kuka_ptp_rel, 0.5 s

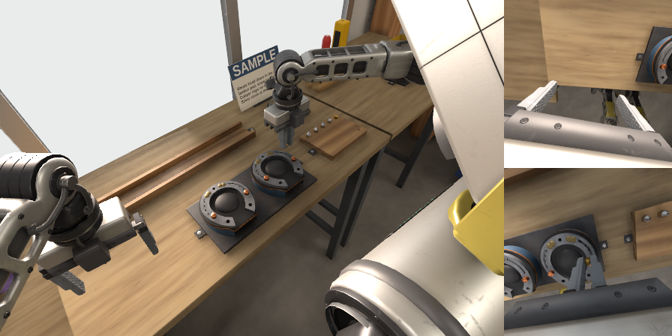R joints 92 29 -92 87 -88 89 -127, 488 -118 102, 0 0 -100, 9 -100 0, 11. L joints 98 78 -85 117 -83 100 -142, 361 343 167, 0 0 -100, -3 -100 0, 110. Torso joints 406. Base. Camera 62 246 582, 60 -35 -72, -56 -83 -6

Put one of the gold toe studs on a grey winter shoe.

R: PTP_REL {A1 -0.60, A2 -20.79, A3 0.67, A4 -16.94, A5 0.08, A6 0.37, A7 2.97}
R: GRIP(0.0)
